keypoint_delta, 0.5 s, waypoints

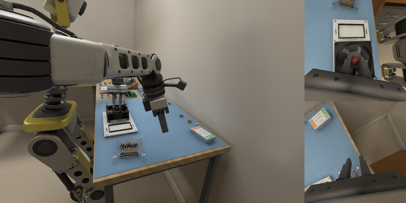R 51 246 411, 29 96 2, 9 0 -100, 25. L -189 317 731, 4 86 -50, -100 0 -9, 23. Base. Camera 399, 2 36 93, 100 -5 0

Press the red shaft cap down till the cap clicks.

R500500500 L501484496 B500500500
